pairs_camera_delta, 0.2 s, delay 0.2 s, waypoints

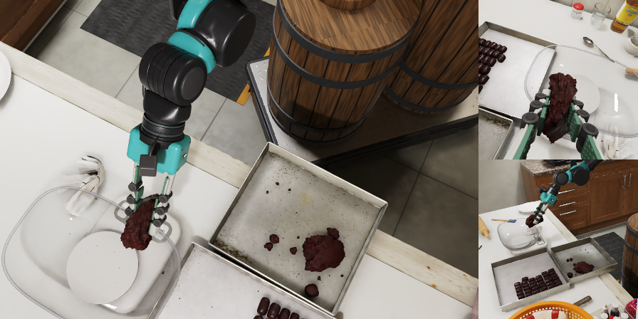R -157 98 797, -24 87 44, -93 -33 14, 26. Camera 1713, 0 -37 -93

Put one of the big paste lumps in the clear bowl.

position x=-93 y=+27 z=+14 rotation rx=-0.1 ry=-0.1 rz=+0.8 grip=-2
